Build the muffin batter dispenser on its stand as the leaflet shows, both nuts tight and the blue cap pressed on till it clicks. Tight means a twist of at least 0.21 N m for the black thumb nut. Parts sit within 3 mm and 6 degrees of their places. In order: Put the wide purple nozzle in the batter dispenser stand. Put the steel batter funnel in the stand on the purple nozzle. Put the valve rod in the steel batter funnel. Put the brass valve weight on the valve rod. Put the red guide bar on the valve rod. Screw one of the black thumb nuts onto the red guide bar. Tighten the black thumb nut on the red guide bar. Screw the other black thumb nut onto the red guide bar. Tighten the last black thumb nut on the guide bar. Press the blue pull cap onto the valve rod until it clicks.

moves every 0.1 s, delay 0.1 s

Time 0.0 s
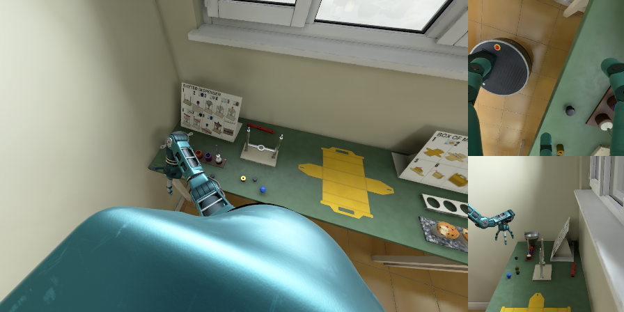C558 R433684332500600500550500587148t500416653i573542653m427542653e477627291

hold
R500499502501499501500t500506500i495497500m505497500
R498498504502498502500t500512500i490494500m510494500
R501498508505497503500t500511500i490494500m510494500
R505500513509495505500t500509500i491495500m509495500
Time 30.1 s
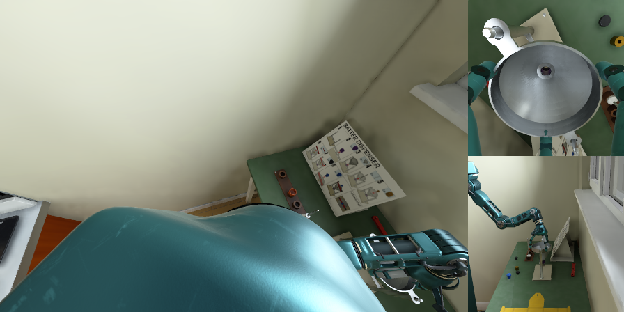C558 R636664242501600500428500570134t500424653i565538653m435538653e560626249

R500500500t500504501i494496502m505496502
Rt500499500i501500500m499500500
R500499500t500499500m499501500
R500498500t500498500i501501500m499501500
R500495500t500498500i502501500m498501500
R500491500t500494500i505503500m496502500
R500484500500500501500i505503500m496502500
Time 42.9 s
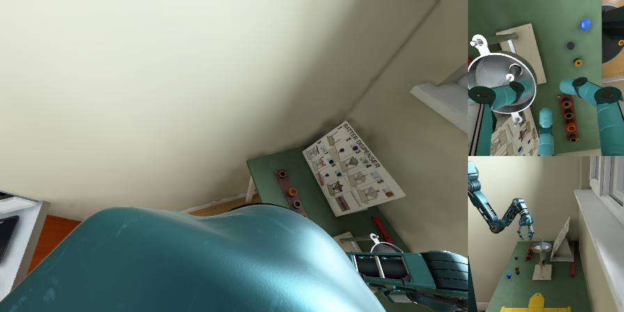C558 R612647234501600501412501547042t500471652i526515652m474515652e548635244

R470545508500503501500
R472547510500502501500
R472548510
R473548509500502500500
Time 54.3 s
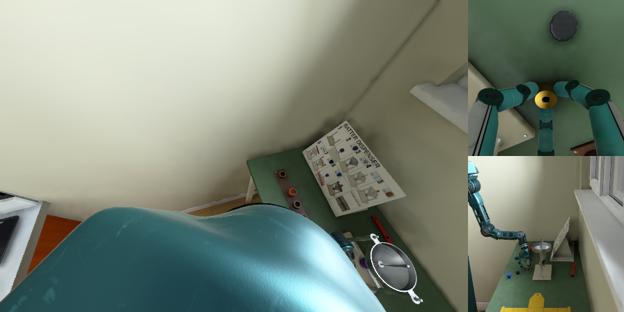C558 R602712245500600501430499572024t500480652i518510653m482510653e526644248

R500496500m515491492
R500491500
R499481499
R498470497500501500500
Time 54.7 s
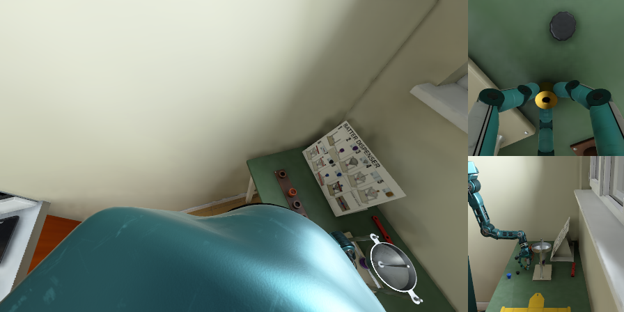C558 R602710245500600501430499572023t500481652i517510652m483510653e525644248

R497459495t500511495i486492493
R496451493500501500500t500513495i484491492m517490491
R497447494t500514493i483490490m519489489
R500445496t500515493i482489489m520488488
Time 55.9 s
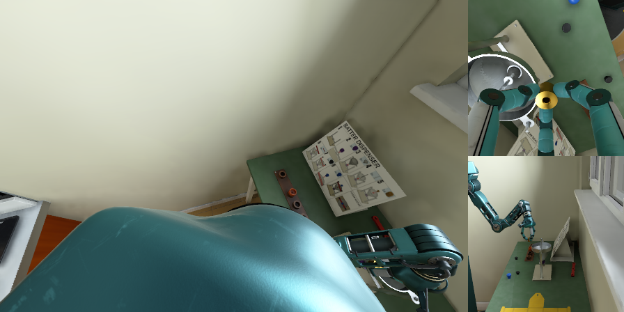C558 R616649242500600501431500573022t500482652i517510652m483510652e550634249

R540468499
R537473499
R528480500
R518486500
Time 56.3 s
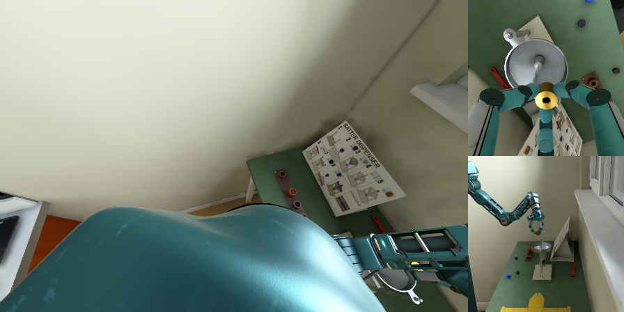C558 R632636242499600501431499572022t500482652i517510652m483510652e567620250

R509493500
R503497500
hold
hold
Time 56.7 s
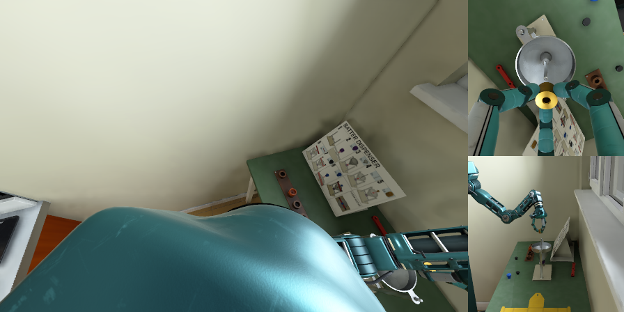C558 R636634242500600501431499572022t500482652i517510652m483510652e571615250

hold
R500504500
R501510500
R501517501499500500500
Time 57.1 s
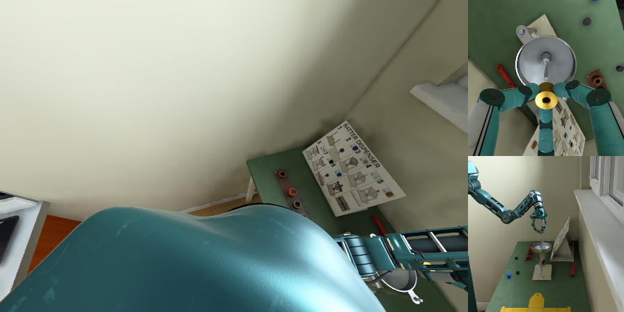C558 R636635242500600501431500572022t500482652i517510652m483510652e571616250

R500521501
R499520501
R500515500
R500516500
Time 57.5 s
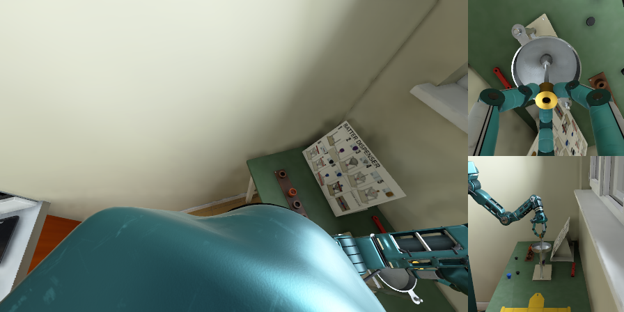C558 R636644242500600500431500572022t500482652i517510652m483510652e567620250

R500520499
R500527499
R499533500
R499537500
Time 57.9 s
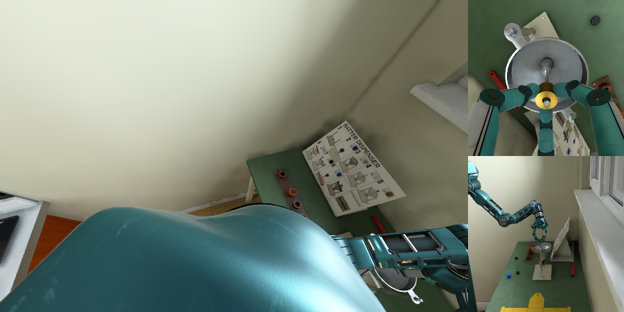C558 R636653242500600500431500572022t500482652i517510652m483510652e565622250

R499536500
R500529500
R500522500
R500515500
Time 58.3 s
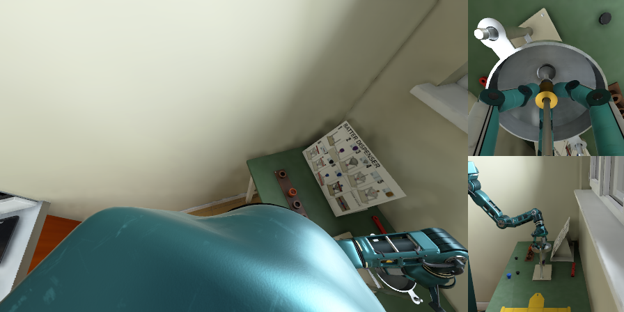C558 R636667242500600500431500572022t500482652i517510652m483510652e561626249

R500510500i481491490
Rt500514494i481491490
R500501500i481491490
Ri481491490
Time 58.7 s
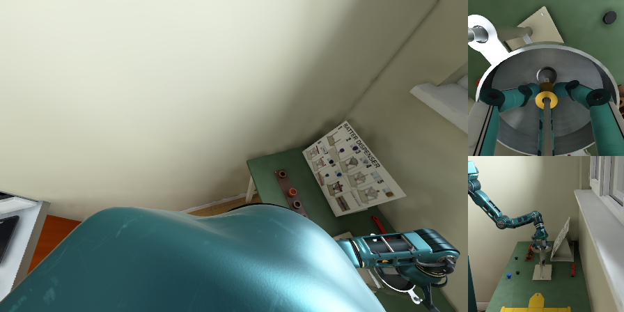C558 R637671242500600500431500572022t500482652i517510652m483510652e560627249

Ri481491490
Rt500511495i485493492m515491492
Rt500504499i495497498m505497498
R500500500t500499500i501500500m499500500
Rt500499500
R500499500t500498500i501501500m499501500
R500495500t500498500i502501500m498501500
R500489500t500495500i504502500m496502500
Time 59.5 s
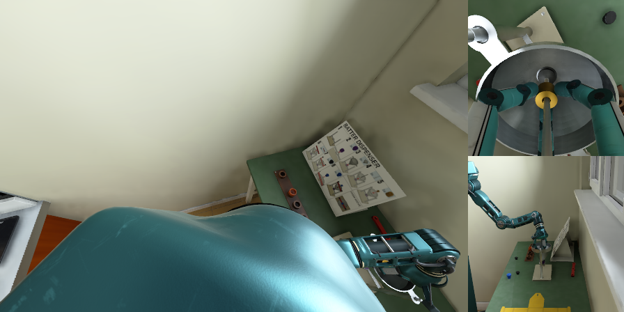C558 R636670242500600500431500572027t500479653i519511652m481511653e560627249

R500478500t500495500i504502500
R499467500i502501500
R500456500
R500450500
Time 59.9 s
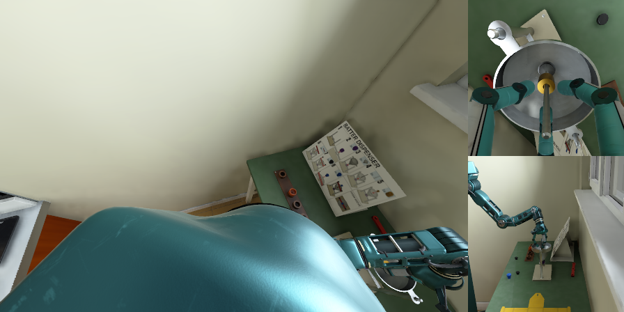C558 R636660242500600500431500572035t500474653i522513652m477513653e561625249

R500452500
R500460501
R499471506500498501500
R497481513500495501500
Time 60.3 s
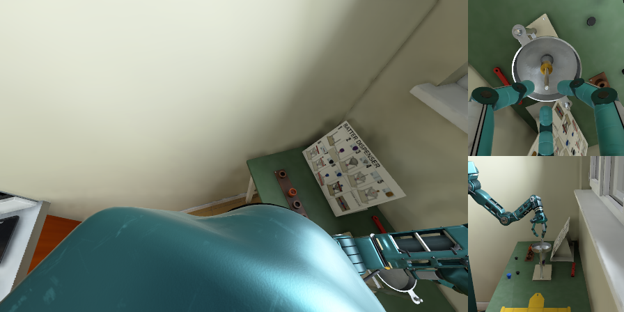C558 R636640243500600500430500571036t500474653i522513652m477513653e569618251

R493489526500491500500
R490493539500488500500
R487496548500486500500
R486499552500486500500
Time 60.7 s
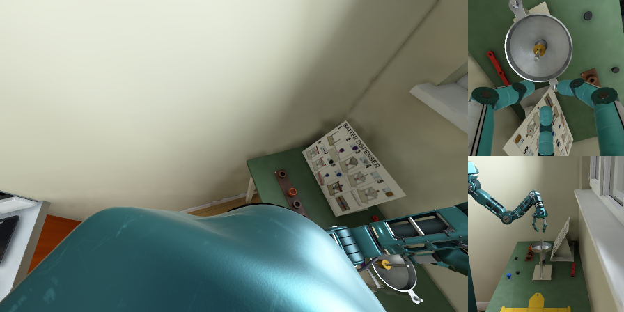C558 R632636257501600500419501559036t500474653i522513652m477513653e567619258

R484502553500488501500
R483503552500490501500
R484504547501493500500
R486505540501495500500
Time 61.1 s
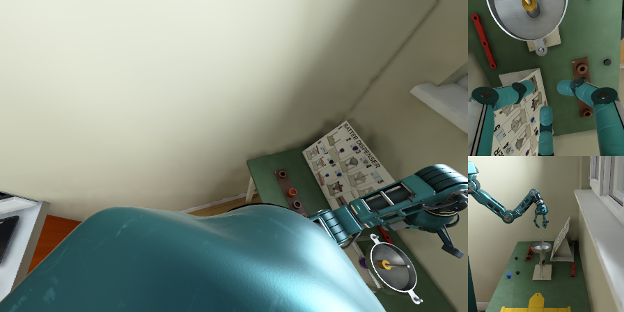C558 R626637279500600500411500546036t500474653i522513652m477513653e562620268

R490504528
R493502517500499500500
R497501507500499500500
R499500502
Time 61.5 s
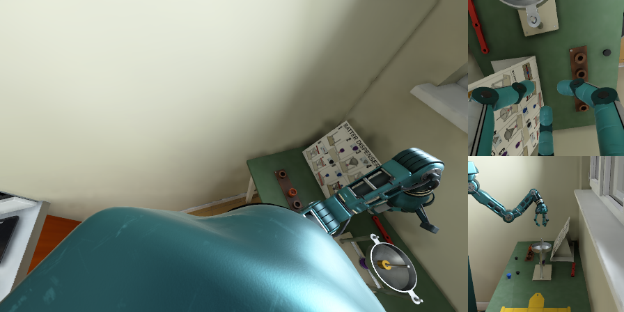C558 R623638288500600499410501544036t500474653i522513652m477513653e560621272

hold
hold
Rt500497501i503502501m498501501
R500500500t500483504i515509504m486508504
Rt500467504i533519504m468519504
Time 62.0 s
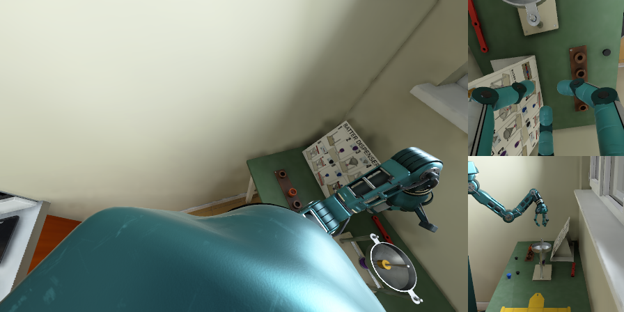C558 R622638288500600500410500543039t500472653i524514653m476514653e560621272

Rt500453500i539523500m459524500
Rt500459496i537521496m463522496
Rm477513495
Rt500489497
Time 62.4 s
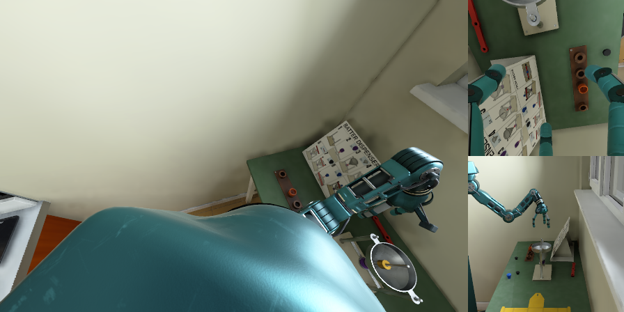C558 R623638288500600500410500543138t500422654i566538655m433539655e560621272

Rt500496499
hold
hold
hold
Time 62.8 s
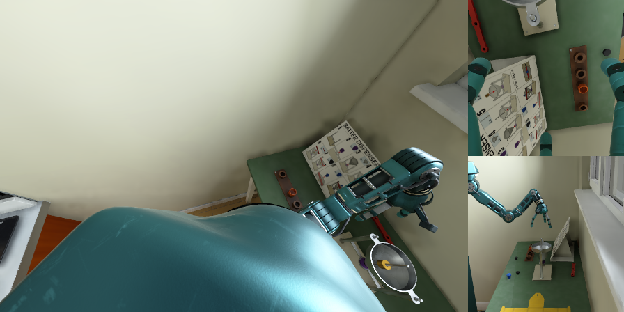C558 R623638288500600500410500543148t500415653i573542653m427542653e560621272

B502500497
B507500489
B515500477
R502501501 B524499464
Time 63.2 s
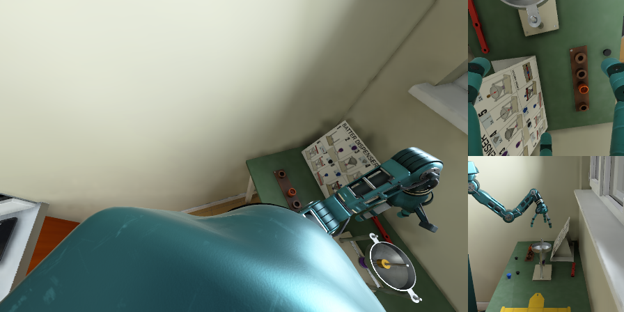C558 R623638288500600500410500543148t500415652i573542653m427542653e560621273

B531499453
R503502502 B537498445
R502501501 B543498437
B548497429
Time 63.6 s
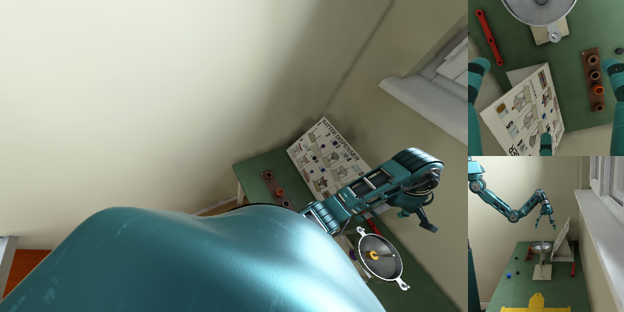C558 R623638287500600500410500543148t500415652i573542653m427542653e563621272

B550497425
B551496422
B551496422
R501500498 B550496424
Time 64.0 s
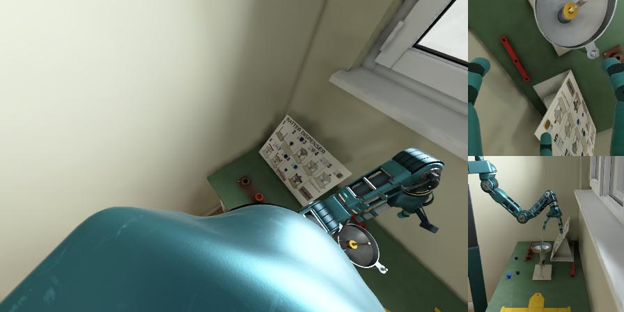C558 R623638287500600500410500543148t500415652i573542653m427542653e560621272

B548497429
B544497434
B539498441
R499500499 B532498451
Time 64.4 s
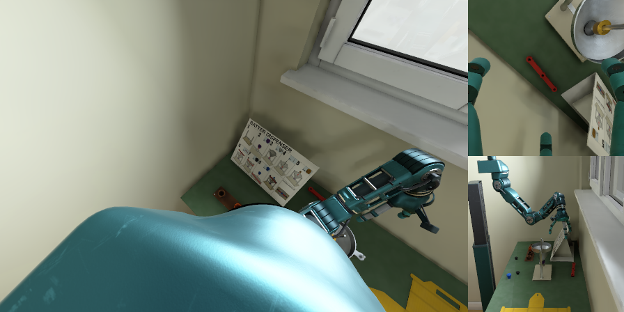C558 R623638287500600500410500543148t500415652i573542653m427542653e562621272

B525499462
R498499499 B518499473
B510499486
R498498500
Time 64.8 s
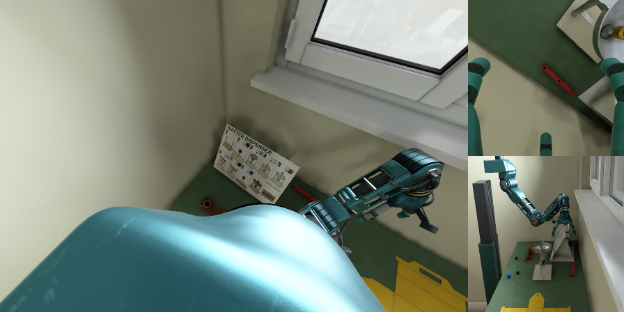C558 R622639287500600500410500543148t500415652i573542653m427542653e559621271

hold
hold
hold
hold
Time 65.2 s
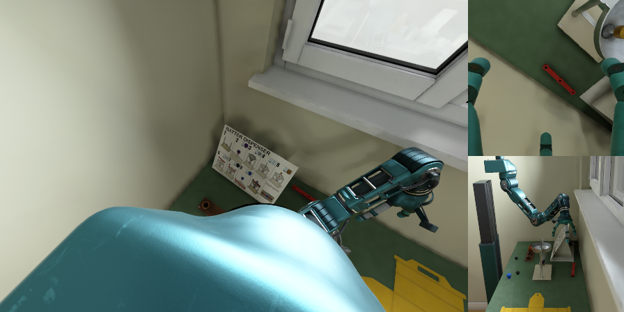C558 R623638288500600500410500543148t500415652i573542653m427542653e560621272

R501501501
hold
hold
hold
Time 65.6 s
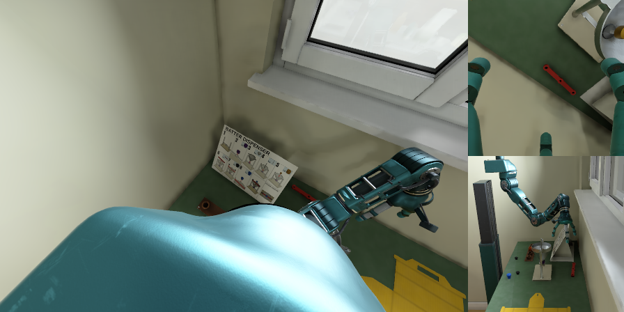C558 R623638288500600500410500543148t500415652i573542653m427542653e560621272

R498505502t500506500i495497500m505497500 B500500500
R497512506500499500500t500512500i490495500m509495500
R494523513500498500500t500512500i490494500m509495500
R491532519500497500500t500509499i491495499m509495499
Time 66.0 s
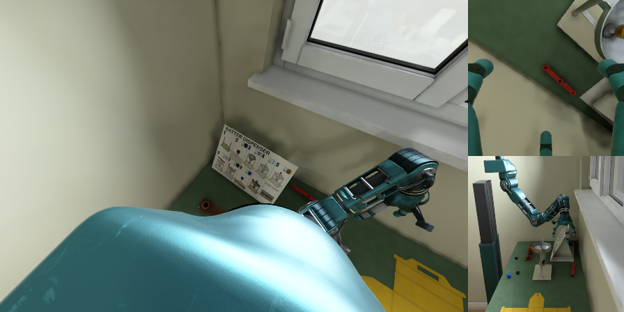C558 R622641289500600500410500543140t500421653i568539653m432539653e559622272

R487541522500495500500t500506500i491495500m509495500
R485546524500493500500t500505500i490494500m509495500
R483549524500490500500t500505500i489494500m510494500
R482549523501487500500t500507500i490494500m509495500
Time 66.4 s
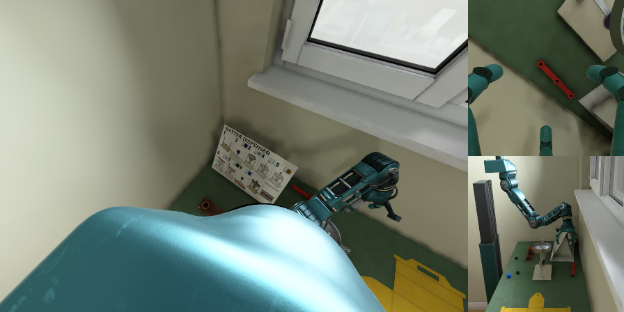C558 R616660299500600499406500535113t500433653i554531653m445532653e548630273

R482548523501488500500t500508500i490494500m509495500
R483548523501491499500t500508500i490494500m510494500
R486549525501494499500t500508500i490494497m510494500
R488548526500497500500t500508500i490494492m510494495
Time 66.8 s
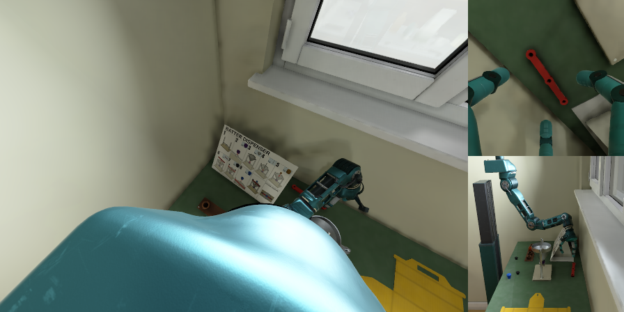C558 R610678308500600500402500521092t500441653i544525653m454526653e541633272

R491544523500498500500t500509500i490494488m510494490
R494538519t500510500i491495487m510494486
R496528512t500512494i496498493m504498493
R498517507t500512490i497498496m503498494
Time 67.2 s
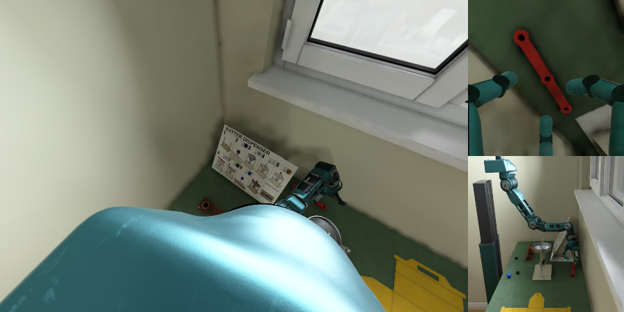C558 R606697317499600499401499517063t500452653i530517641m468518644e540632276

R500508502t500511486m502499496
Rt500508494i497498498m503498497
Rt500505502i493496496m507496496
Rt500498502i500500499m501500500
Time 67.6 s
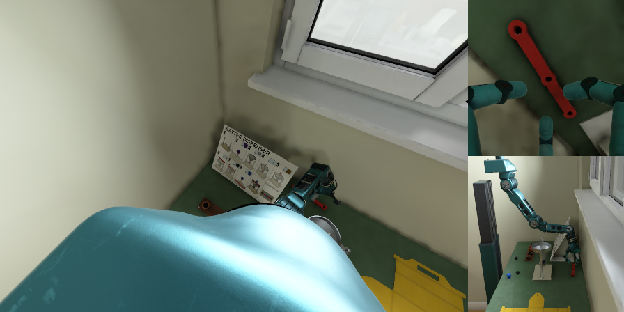C558 R605702319500600500401500517048t500466640i527516637m472516637e541631278

R500501500t500501495i502501501
R500504500t500500495m497502501
R500510500t500502495i502501501
R499520500
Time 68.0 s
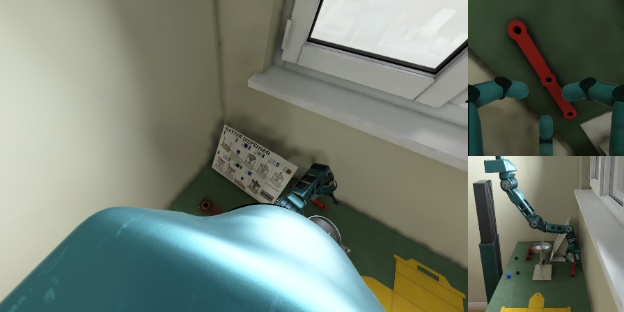C558 R605703319500600500401500517046t500468638i527515636m473515637e541631278

R499527500
R500528501
R501524501
R501518500
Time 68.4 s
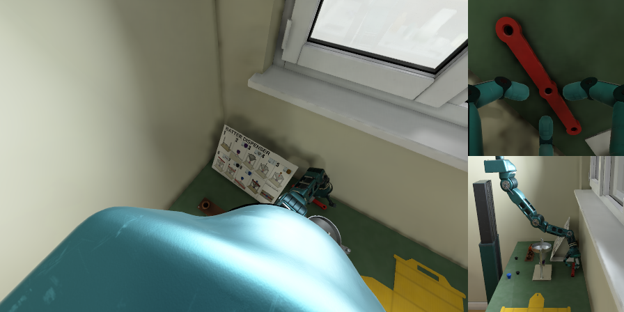C558 R605713319499600500401500517047t500469636i527516637m472516637e544628281

R500512500
hold
R499501500
hold
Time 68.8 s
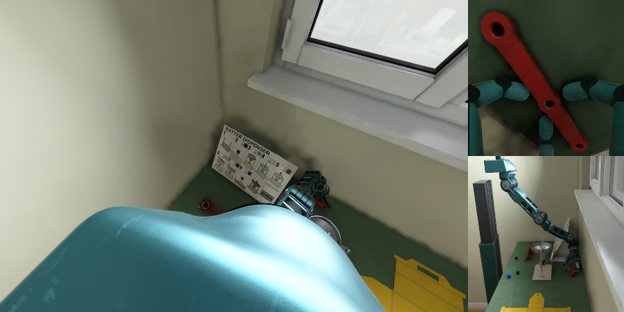C558 R605718319500600500401500517047t500469636i527516637m472516637e548623285

hold
Rt500501500i497499500m502499500
Rt500504500i496497500m504498500
Rm505497500
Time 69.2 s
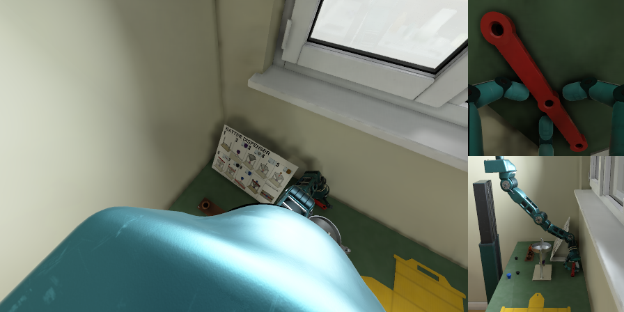C558 R605718319500600500401500517045t500469636i526515637m473516637e548624285

Rt500504500i496497500m505497500
Rt500505500i496497500m505497500
Ri496497500m505497500
Ri500500499m500500499
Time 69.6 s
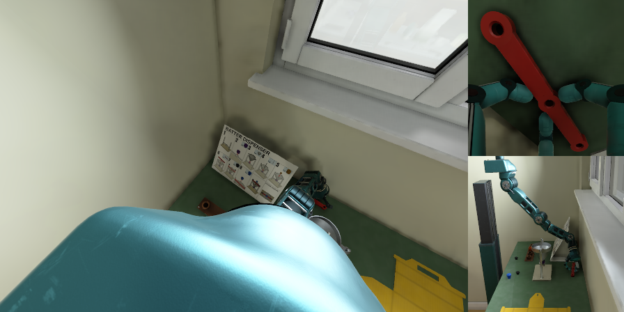C558 R605718319500600500401500517034t500475636i522513637m478513637e548624285

Rt500503500i500500499
Rt500504500
Rt500504500
Rt500501500
Rt500501498i496498498m503498499
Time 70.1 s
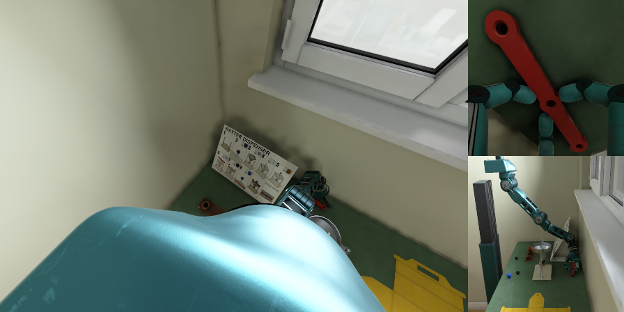C558 R605718319500600500401500517032t500479637i523513637m478513636e548624285

Rt500503497i492496496m507496497
Rt500505496i490494494m509495495
Ri491495495
R501495500i490494495m507496496
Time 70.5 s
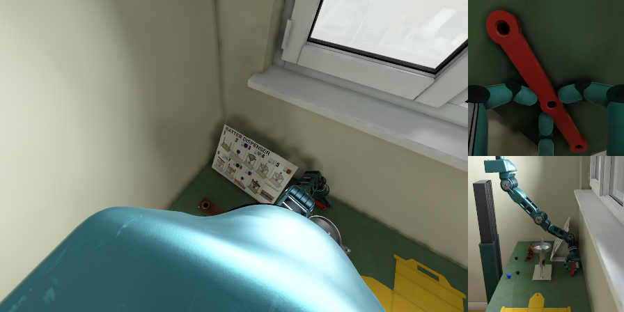C558 R605718319500600500401500517028t500480635i522513636m481511635e548624285

R500488500i490494495m506497497
R499477498500498500500t500503499
R497468497500496500500
R494459495500493500500
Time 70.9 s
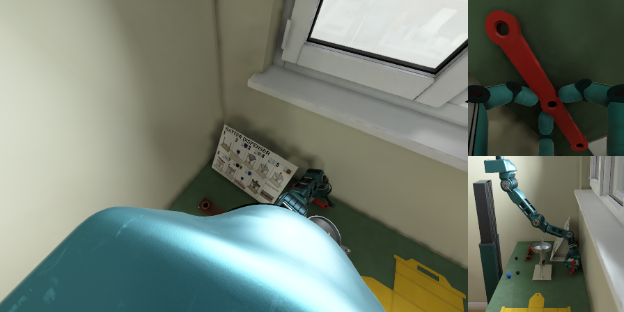C558 R605711318500600500401500515027t500480635i522513636m482510635e543629280

R492451493500490500500m505498497
R491447492500487500500m505498497
R492446491500485500500m505498497
R491446491500484501500m505498497
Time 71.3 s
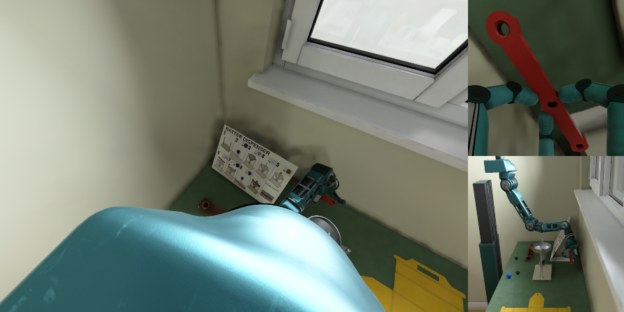C558 R601691316501600500400501499027t500481635i522513636m482510635e535636272

R489446491499483501500m505498497
R487445492499485501500i490493494m505498497
R486446494500488501500i490493494m505498497
R484446497500491500500i490493494m506498497
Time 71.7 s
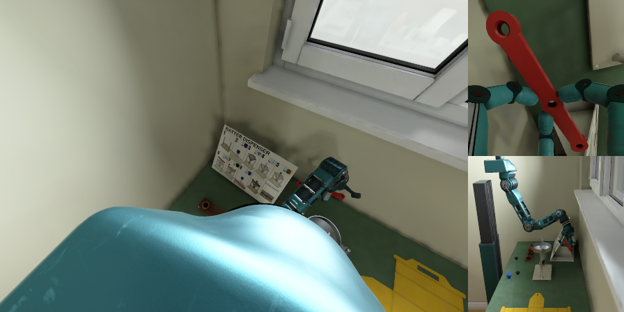C558 R595665312500600500403500475027t500481635i522513636m482510635e534638269

R482447499499494500500i490493494m506499497
R482451501499496501500i490493494m506499497
R484456503i490493494m506499497
R488466503500500501500i490493494m506499497
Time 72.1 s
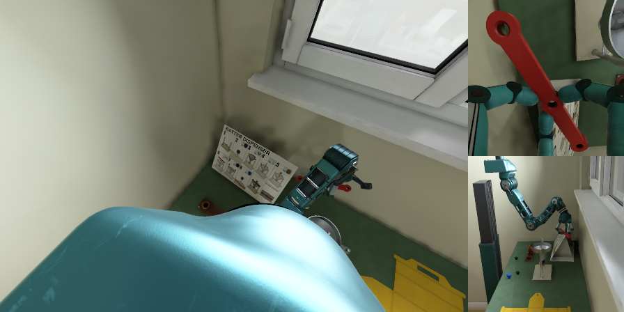C558 R589646312501600500405501468027t500481635i522513636m482510635e536635273

R493478502i490493494m506499498
R497489500i490493494m506499498
R499495500i490493493m506499497
Ri490493493m506499497
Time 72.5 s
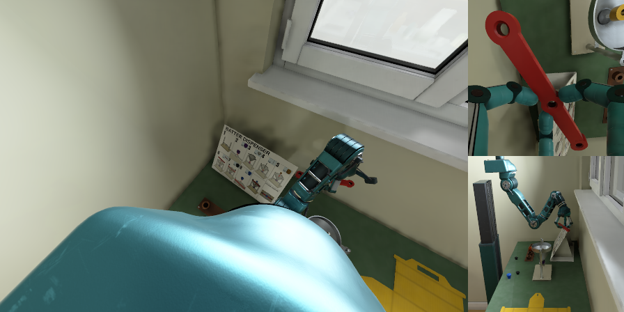C558 R586638312500600500405500469027t500481635i522513636m482510635e539632278

Rt500502499i490493493m506499497
Ri490493493m505499497
Ri490493493m505500497 B496500499
Ri490492493m505500497 B485500495
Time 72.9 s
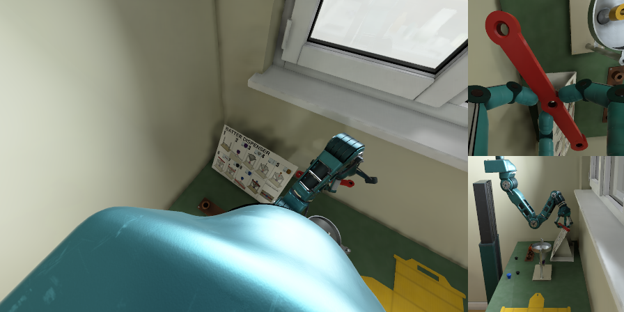C558 R586638312500600500405500469027t500481635i522513636m482510635e539632278

Ri490492493m505500497 B471500490
Ri490492493m505500497 B459501485
Ri490492493m505500497 B449501481
Ri490492493m505500497 B442501479
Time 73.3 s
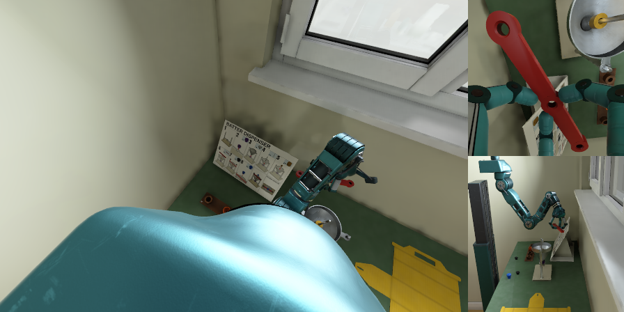C558 R585638312500600500405500469027t500481635i522513636m482510635e539632277

R499499497i490492493m505500498 B437501479
Ri490492493m505500498 B436502478
Ri490492493m505500498 B439501479
R500500501i490492493m505500498 B445501482
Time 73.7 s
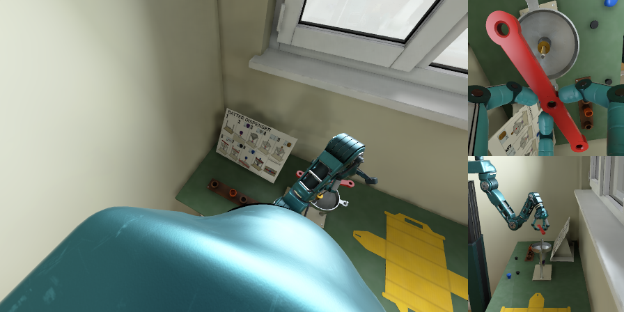C558 R586638312500600500405500469027t500481635i522513636m482510635e541632281

Ri490492493m505501498 B452501485
Ri490492493m505501498 B462501487
R501501503i490492493m505501498 B475500493
Ri490492493m505501498
